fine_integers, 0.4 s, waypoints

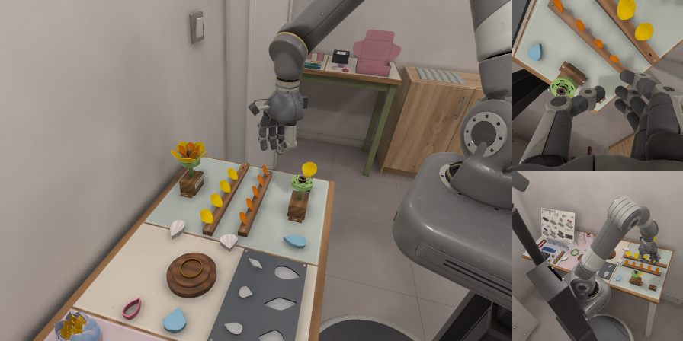R 513 -51 168, -1 0 -100, 86 -50 0, 18, tips 0 1 168, 30 46 178, 0 43 178, -30 46 178. Camera 138 591 602, 48 -67 -57, -80 -60 5
51298,-5063,16847,-27202,-15665,70,1796,0,127,16820,3034,4638,17799,0,4253,17780,-3034,4647,17818

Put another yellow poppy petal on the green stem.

59691,-3595,13007,-20297,-24029,6,1833,0,82,16836,3034,4715,17845,0,4229,17785,-3034,4718,17789
